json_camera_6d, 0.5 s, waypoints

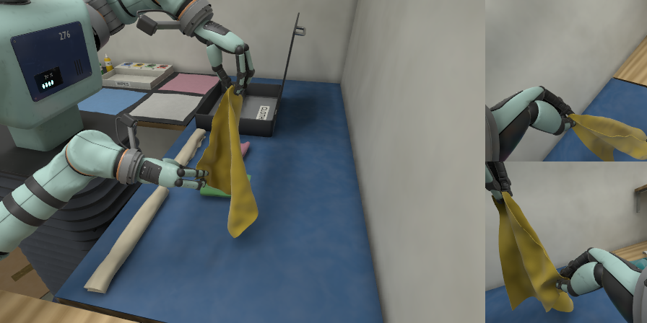R -80 27 555, 70 11 70, 64 32 -70, 0, tips 13 34 104, 19 42 105, 3 41 105. L -15 -131 506, 15 83 53, -94 -6 35, 0, tips 12 -35 103, 18 -46 105, 3 -44 104. Base. Camera 527, 0 -81 -58
{"right": {"position": [-0.080, 0.027, 0.555], "rotation": [0.300, -0.942, -0.153, 0.644, 0.318, -0.695], "gripper": 0.000, "thumb": [0.013, 0.034, 0.104], "index": [0.019, 0.042, 0.105], "middle": [0.003, 0.041, 0.105]}, "left": {"position": [-0.015, -0.131, 0.506], "rotation": [-0.317, 0.551, -0.772, -0.937, -0.055, 0.346], "gripper": 0.000, "thumb": [0.012, -0.035, 0.103], "index": [0.018, -0.046, 0.105], "middle": [0.003, -0.044, 0.104]}, "base": [0.000, 0.000, 0.000]}

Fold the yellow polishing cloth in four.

{"right": {"position": [-0.095, 0.037, 0.525], "rotation": [0.322, -0.946, 0.025, 0.730, 0.231, -0.643], "gripper": 0.000, "thumb": [0.014, 0.046, 0.099], "index": [0.017, 0.032, 0.101], "middle": [0.004, 0.038, 0.103]}, "left": {"position": [-0.027, -0.124, 0.511], "rotation": [-0.317, 0.551, -0.772, -0.935, -0.044, 0.352], "gripper": 0.000, "thumb": [0.014, -0.046, 0.100], "index": [0.017, -0.037, 0.101], "middle": [0.003, -0.044, 0.103]}, "base": [0.000, 0.000, 0.000]}
